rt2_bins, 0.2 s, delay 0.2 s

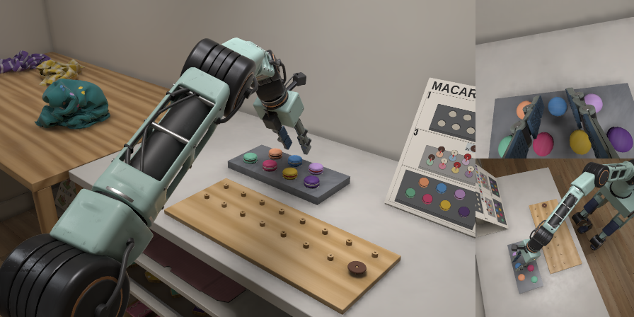R 842 56 880, 55 -7 -83, -14 -99 0, 43. Camera -259 -383 1421, 78 43 -44, 47 -88 -3

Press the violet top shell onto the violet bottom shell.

0 128 129 120 128 128 128 175
